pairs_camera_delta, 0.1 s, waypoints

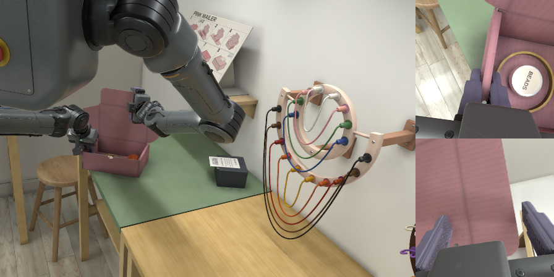R -280 -134 1335, -44 -27 86, 15 -96 -23, 94. L -456 42 1360, -6 54 84, 99 16 -2, 13. Base. Camera 722, 13 -90 -42

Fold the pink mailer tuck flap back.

R: position x=-3 y=+19 z=-8 rotation rx=-0.1 ry=+0.0 rz=-0.1 | L: position x=+0 y=+0 z=-1 rotation rx=+0.1 ry=+0.1 rz=+0.1 grip=-13 | base forward=+0 left=+0 turn_left=+0.0
